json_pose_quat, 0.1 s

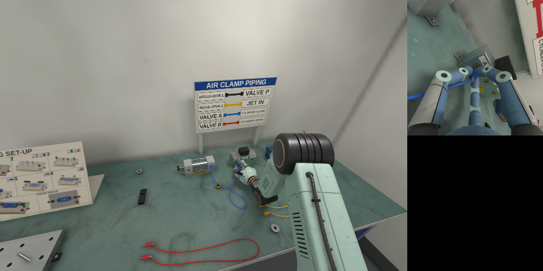R 635 -155 900, 97 1 -25, 13 -87 48, 9, tips 0 -14 147, 9 4 146, -12 7 147. Base. Head -13 33. Camera 60 190 1528, 81 -19 -55, -23 -97 0
{"arm": {"position": [0.635, -0.155, 0.900], "rotation": [0.155, 0.762, 0.204, 0.594], "gripper": 0.009, "thumb": [0.000, -0.014, 0.147], "index": [0.009, 0.004, 0.146], "middle": [-0.012, 0.007, 0.147]}, "base": [0.000, 0.000, 0.000], "head": [-0.233, 0.584]}

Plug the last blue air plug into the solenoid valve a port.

{"arm": {"position": [0.638, -0.156, 0.900], "gripper": 0.000, "thumb": [0.000, -0.008, 0.144], "index": [0.003, 0.002, 0.143], "middle": [-0.004, 0.002, 0.143]}}
